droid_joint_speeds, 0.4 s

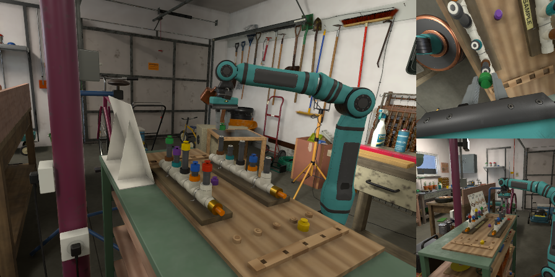R joints 33 -6 91 0 95 71, 502 -284 203, 0 0 -100, 97 -24 0, 28. Camera 1126 525 376, -55 -80 -22, -83 55 6

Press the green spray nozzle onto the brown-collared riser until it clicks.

[0.00, 0.00, 0.01, 0.00, 0.00, 0.00, 1.00]
